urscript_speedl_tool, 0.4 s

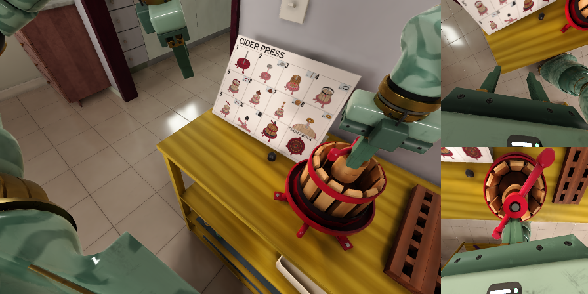R 242 297 228, -1 100 0, 89 1 -46, 0. L -72 200 406, 14 97 21, 22 17 -96, 56. Base. Camera 1330, 0 75 66, 100 0 0

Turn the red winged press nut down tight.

speedl(in_tool([0.141, -0.039, 0.001, 0.00, 0.00, 0.00]), a=5) # right
rq_move(255) # right
speedl(in_tool([0.000, 0.000, 0.000, 0.00, 0.00, 0.00]), a=5) # left
rq_move(126) # left
set_base([0.000, 0.000, 0.000])
